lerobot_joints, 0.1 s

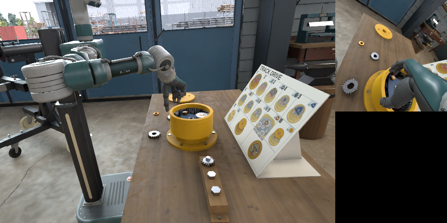R joints 70 94 -67 117 115 -62 -39, 406 -307 155, 0 0 -100, 55 84 0, 72, tips 15 3 124, 24 90 125, 6 90 125, -10 40 66, -21 39 60. Torso joints 630. Base. Camera 305 -1056 453, 10 91 -40, 99 -13 -6
{"j1.pos": 70.5, "j2.pos": 93.8, "j3.pos": -67.5, "j4.pos": 116.6, "j5.pos": 114.7, "j6.pos": -62.1, "j7.pos": -38.9, "grip.pos": 75, "thumb_x.pos": 15.1, "thumb_y.pos": 3.3, "thumb_z.pos": 124.2, "index_x.pos": 24.0, "index_y.pos": 89.9, "index_z.pos": 125.5, "middle_x.pos": 5.9, "middle_y.pos": 90.1, "middle_z.pos": 125.0, "ring_x.pos": -10.0, "ring_y.pos": 40.3, "ring_z.pos": 65.8, "little_x.pos": -21.1, "little_y.pos": 39.4, "little_z.pos": 59.6, "t1.pos": 629.7, "forward.pos": 0.0, "left.pos": 0.0, "turn_left.pos": 0.0}

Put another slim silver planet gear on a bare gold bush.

{"j1.pos": 73.0, "j2.pos": 101.8, "j3.pos": -73.3, "j4.pos": 125.3, "j5.pos": 112.6, "j6.pos": -55.8, "j7.pos": -28.8, "grip.pos": 75, "thumb_x.pos": 15.2, "thumb_y.pos": 3.3, "thumb_z.pos": 124.2, "index_x.pos": 23.9, "index_y.pos": 89.5, "index_z.pos": 125.6, "middle_x.pos": 5.9, "middle_y.pos": 89.8, "middle_z.pos": 125.0, "ring_x.pos": -10.0, "ring_y.pos": 40.3, "ring_z.pos": 65.2, "little_x.pos": -21.6, "little_y.pos": 39.2, "little_z.pos": 58.9, "t1.pos": 631.5, "forward.pos": 0.0, "left.pos": 0.0, "turn_left.pos": 0.0}
